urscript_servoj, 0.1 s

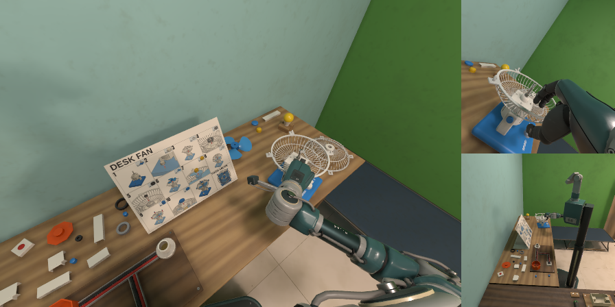R joints 1 48 -33 129 -29 -94 88, 457 -302 186, 42 -33 -85, 58 -62 53, 40, tips 15 19 124, 24 74 125, 7 74 125, -10 41 66, -21 40 59. Torso joints 808. Base. Camera 128 -19 726, 65 -12 -75, -19 -98 0
servoj([0.0258, 0.8452, -0.5725, 2.2432, -0.5087, -1.6397, 1.5408])
rq_move(149)
set_thumb([0.015, 0.019, 0.124])
set_index([0.024, 0.074, 0.125])
set_middle([0.007, 0.074, 0.125])
set_ring([-0.010, 0.041, 0.066])
set_little([-0.021, 0.040, 0.059])
set_torso([0.808])
set_base([0.000, 0.000, 0.0000])

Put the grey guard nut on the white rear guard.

servoj([0.0413, 0.8405, -0.5604, 2.3249, -0.4973, -1.7133, 1.4805])
rq_move(147)
set_middle([0.007, 0.075, 0.125])
set_ring([-0.010, 0.040, 0.066])
